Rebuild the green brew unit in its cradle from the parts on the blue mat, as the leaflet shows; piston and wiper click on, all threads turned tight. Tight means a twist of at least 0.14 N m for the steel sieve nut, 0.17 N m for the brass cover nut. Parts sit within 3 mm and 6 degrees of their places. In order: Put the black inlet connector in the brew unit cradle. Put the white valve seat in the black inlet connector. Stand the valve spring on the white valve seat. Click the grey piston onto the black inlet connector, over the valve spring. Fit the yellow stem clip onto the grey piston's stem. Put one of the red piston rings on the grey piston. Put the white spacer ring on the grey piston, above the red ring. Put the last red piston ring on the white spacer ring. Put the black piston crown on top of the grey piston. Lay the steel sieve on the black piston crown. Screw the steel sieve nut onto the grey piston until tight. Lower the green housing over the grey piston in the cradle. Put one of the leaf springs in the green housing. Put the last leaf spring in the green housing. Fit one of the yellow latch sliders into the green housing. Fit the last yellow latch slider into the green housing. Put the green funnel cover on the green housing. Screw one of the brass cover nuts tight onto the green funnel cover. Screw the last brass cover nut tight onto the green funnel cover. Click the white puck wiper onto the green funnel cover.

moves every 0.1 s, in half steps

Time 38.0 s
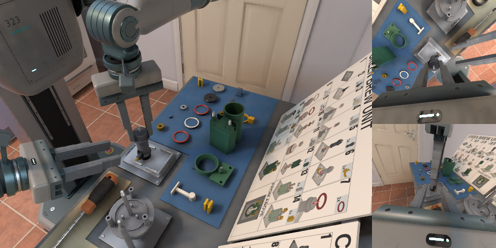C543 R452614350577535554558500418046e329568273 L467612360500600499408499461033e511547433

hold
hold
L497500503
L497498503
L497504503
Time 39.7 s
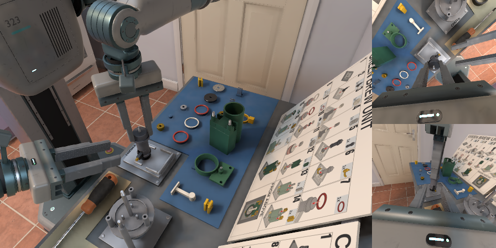C543 R452614350577535554558500418046e329568273 L466612360500600500408499461033e511547433

hold
hold
hold
hold
L499498504
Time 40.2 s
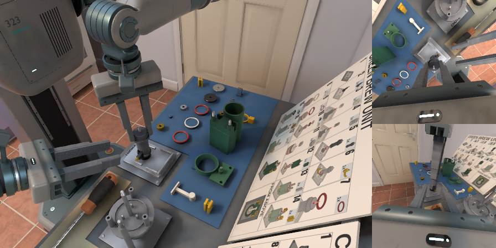C543 R452614350577535554558500418046e329568273 L466612360500600500408500461033e511547433

hold
L499506504
L499514502
L499522502
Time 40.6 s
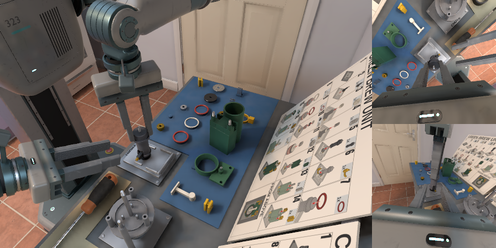C543 R452614350577535554558500418046e329568273 L466612360500600500408500461033e511547433

L499530502
L499536504
L499542502
L499544502
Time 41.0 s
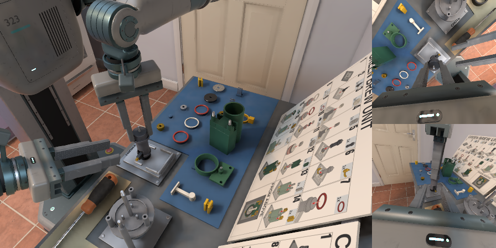C543 R452613350577534554558500418046e329568273 L466612360500600499408499460033e511548433

L499542502
L501534504
L501524504
L501512504
L499504504
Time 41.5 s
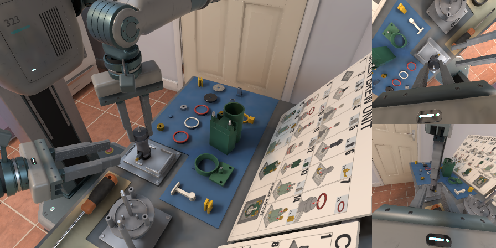C543 R452614350577535554558500418046e329568273 L466612360499600499408499461033e511548433

L499502504
hold
hold
hold
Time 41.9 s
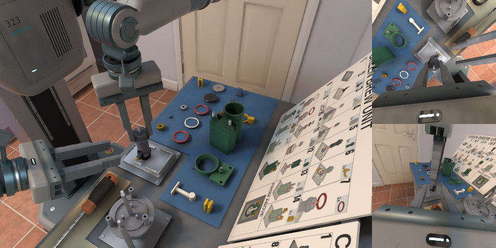C543 R452614350577535554558500418046e329568273 L466612360500600500408500461033e511547433

hold
L499498504
L499496504
L499504504
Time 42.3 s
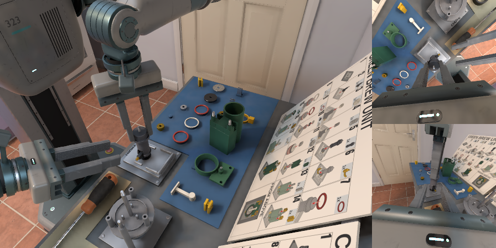C543 R452614349577535554558500418046e329568273 L466612360500600500408500461033e511547433

L499512502
L499518502
L499520502
L499518502
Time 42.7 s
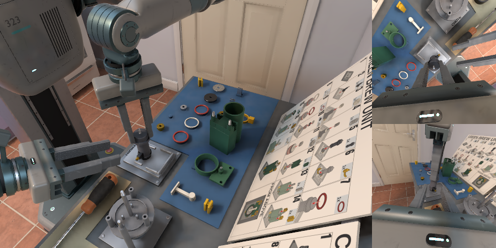C543 R452613350577535554558500418046e329568273 L466614360500600500408500461033e511548432

L499524502
L499530502e501512498
L499534502e501514498
L499534504e502516501
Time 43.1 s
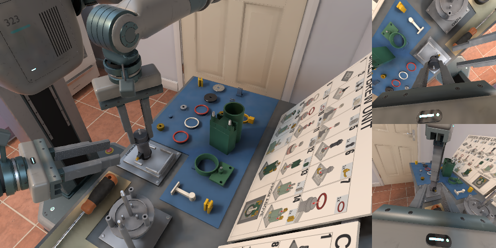C543 R452613350577534554558500418046e329568273 L466614360500600500408500460033e511548432

L499532504
L499522504
L499512504
L499500504
